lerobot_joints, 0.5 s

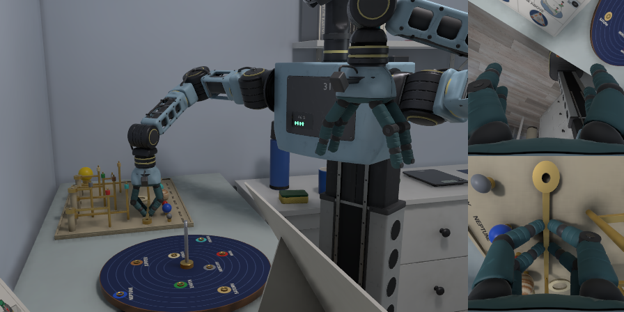R joints 71 101 -98 119 79 -68 56, 308 -452 23, -4 -3 -100, 81 -59 -1, 1, tips 19 -8 130, 19 9 130, -19 9 131, -19 -8 130. L joints 113 69 -85 120 -69 108 -35, 372 262 307, 0 0 -100, 0 -100 0, 112, tips 19 66 131, 19 -66 131, -19 -66 131, -19 66 131. Torso joints 723. Base. Camera 1007 615 448, -69 -70 -21, -71 70 0
{"right_j1.pos": 70.9, "right_j2.pos": 100.7, "right_j3.pos": -97.6, "right_j4.pos": 118.6, "right_j5.pos": 78.6, "right_j6.pos": -67.9, "right_j7.pos": 56.3, "right_grip.pos": 1, "right_thumb_x.pos": 18.7, "right_thumb_y.pos": -8.1, "right_thumb_z.pos": 130.0, "right_index_x.pos": 18.6, "right_index_y.pos": 8.9, "right_index_z.pos": 130.4, "right_middle_x.pos": -18.6, "right_middle_y.pos": 8.7, "right_middle_z.pos": 130.7, "right_ring_x.pos": -18.6, "right_ring_y.pos": -8.3, "right_ring_z.pos": 130.4, "left_j1.pos": 113.0, "left_j2.pos": 68.7, "left_j3.pos": -85.1, "left_j4.pos": 120.1, "left_j5.pos": -68.8, "left_j6.pos": 108.3, "left_j7.pos": -34.9, "left_grip.pos": 100, "left_thumb_x.pos": 18.6, "left_thumb_y.pos": 66.1, "left_thumb_z.pos": 131.0, "left_index_x.pos": 18.6, "left_index_y.pos": -66.1, "left_index_z.pos": 131.1, "left_middle_x.pos": -18.6, "left_middle_y.pos": -66.1, "left_middle_z.pos": 131.1, "left_ring_x.pos": -18.6, "left_ring_y.pos": 66.1, "left_ring_z.pos": 131.0, "t1.pos": 723.3, "forward.pos": 0.0, "left.pos": 0.0, "turn_left.pos": 0.0}

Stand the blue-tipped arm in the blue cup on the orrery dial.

{"right_j1.pos": 73.0, "right_j2.pos": 103.7, "right_j3.pos": -93.4, "right_j4.pos": 121.5, "right_j5.pos": 81.5, "right_j6.pos": -73.7, "right_j7.pos": 55.1, "right_grip.pos": 0, "right_thumb_x.pos": 18.8, "right_thumb_y.pos": 19.0, "right_thumb_z.pos": 111.9, "right_index_x.pos": 18.6, "right_index_y.pos": -30.4, "right_index_z.pos": 97.0, "right_middle_x.pos": -18.6, "right_middle_y.pos": -32.8, "right_middle_z.pos": 95.5, "right_ring_x.pos": -18.6, "right_ring_y.pos": 32.4, "right_ring_z.pos": 96.2, "left_j1.pos": 113.1, "left_j2.pos": 68.9, "left_j3.pos": -85.0, "left_j4.pos": 120.2, "left_j5.pos": -68.7, "left_j6.pos": 108.3, "left_j7.pos": -34.9, "left_grip.pos": 100, "left_thumb_x.pos": 18.6, "left_thumb_y.pos": 66.1, "left_thumb_z.pos": 131.0, "left_index_x.pos": 18.6, "left_index_y.pos": -66.1, "left_index_z.pos": 131.1, "left_middle_x.pos": -18.6, "left_middle_y.pos": -66.1, "left_middle_z.pos": 131.1, "left_ring_x.pos": -18.6, "left_ring_y.pos": 66.1, "left_ring_z.pos": 131.0, "t1.pos": 723.4, "forward.pos": -0.1, "left.pos": 0.1, "turn_left.pos": 0.0}
